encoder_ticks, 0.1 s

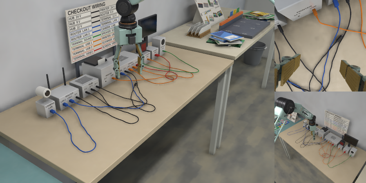R joints -11 49 88 0 43 42, 888 169 926, 0 0 -100, -51 -86 0, 107. Torso joints 162. Base. Camera -14 1279 1567, 54 -70 -47, -80 -60 -1
1920,2609,3047,2046,2537,2526,107,162,0,0,2048

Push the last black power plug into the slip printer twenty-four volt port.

1936,2619,3046,2045,2527,2608,74,162,0,0,2048
